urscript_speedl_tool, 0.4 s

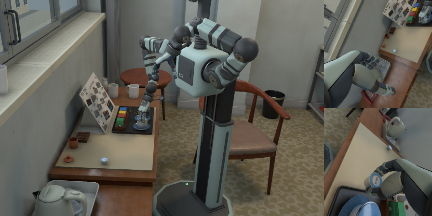R -67 939 1836, 1 100 0, -46 0 -89, 32, tips 13 16 104, 20 61 105, 5 61 105, -8 35 50. L 37 478 1353, 16 98 -6, 92 -18 -35, 70, tips 13 2 105, 17 -81 105, 3 -81 105, -11 -81 102. Base. Camera 1678, 2 42 91, 100 -4 0

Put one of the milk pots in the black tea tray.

speedl(in_tool([-0.125, -0.155, -0.092, 0.00, 0.01, 0.68]), a=5) # right
rq_move(200) # right
set_thumb([0.000, 0.000, 0.000]) # right
set_index([0.000, 0.000, 0.000]) # right
set_middle([0.000, 0.000, 0.000]) # right
set_ring([0.000, 0.000, 0.000]) # right
speedl(in_tool([0.000, 0.000, 0.000, 0.00, 0.00, 0.00]), a=5) # left
rq_move(32) # left
set_thumb([0.000, 0.000, 0.000]) # left
set_index([0.000, 0.000, 0.000]) # left
set_middle([0.000, 0.000, 0.000]) # left
set_ring([0.000, 0.000, 0.000]) # left
set_base([0.000, 0.000, 0.000])
